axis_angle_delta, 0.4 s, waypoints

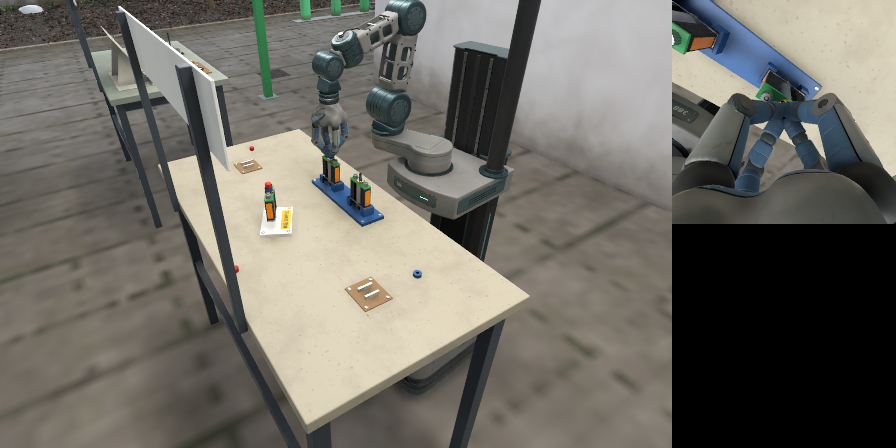R 326 -178 139, 0 0 -100, -26 -97 0, 3, tips 0 -11 155, 11 0 155, 0 11 156, -11 0 155. Base. Camera 1043 828 732, -48 -66 -58, -80 60 -2

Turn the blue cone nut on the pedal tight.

position: 0.0 0.0 -0.1; rotation: 0.00 0.00 -1.00 51.0; gripper: 0.0; thumb: 0.0 1.3 -0.8; index: -2.0 0.0 -1.3; middle: 0.0 -2.1 -1.3; ring: 2.0 0.0 -1.3
base: 0.0 0.0 0.0
